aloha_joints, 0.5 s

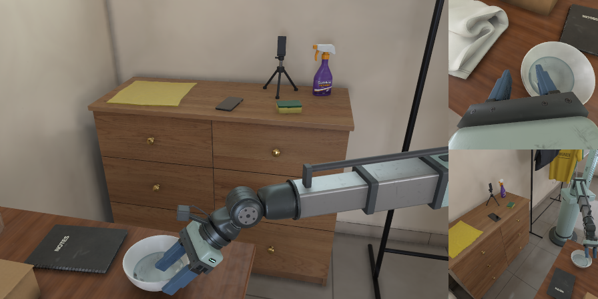R joints 21 88 128 128 7 -38 162, 915 -319 76, 74 -21 -64, -17 -98 12, 51. Camera 1100 229 663, -46 -76 -46, -85 52 -2
[0.369, 1.539, 0.128, 0.128, 0.114, -0.671, 2.833, 0.54]

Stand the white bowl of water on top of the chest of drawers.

[0.367, 1.515, 0.134, 0.134, 0.115, -0.647, 2.831, 0.33]
